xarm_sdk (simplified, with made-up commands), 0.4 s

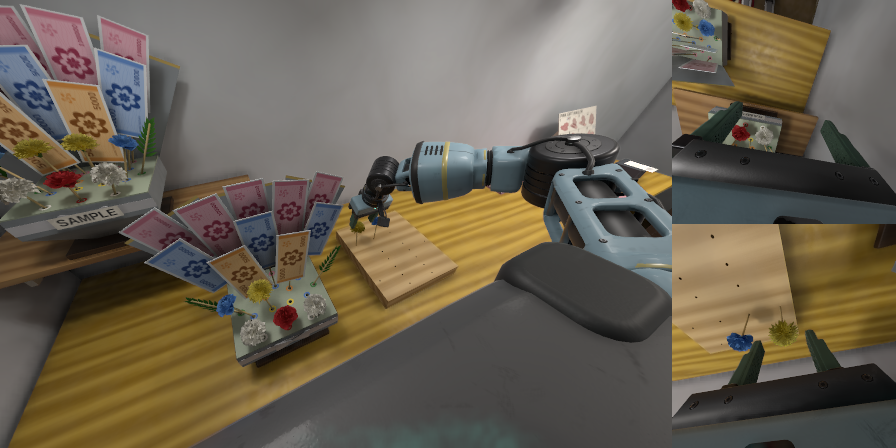R 541 -346 186, 33 0 -94, -1 100 0, 59. L 501 358 571, 0 1 -100, 1 100 1, 110. Base. Head -26 41. Camera 89 -37 649, 68 -33 -66, -43 -90 0
right.set_servo_cartesian([540.7, -346.2, 185.5, -180.0, 19.5, -179.6])
right.set_gripper_position(453)
left.set_servo_cartesian([500.8, 358.4, 571.2, 179.6, -0.1, 179.6])
left.set_gripper_position(850)
base.move(0.0, 0.0, 0.0)
head.move(-25.7, 41.3)

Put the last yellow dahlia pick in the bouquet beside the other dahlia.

right.set_servo_cartesian([553.5, -350.9, 177.0, -179.7, 19.9, -179.2])
left.set_servo_cartesian([500.3, 358.6, 570.9, 179.7, -0.1, 179.6])
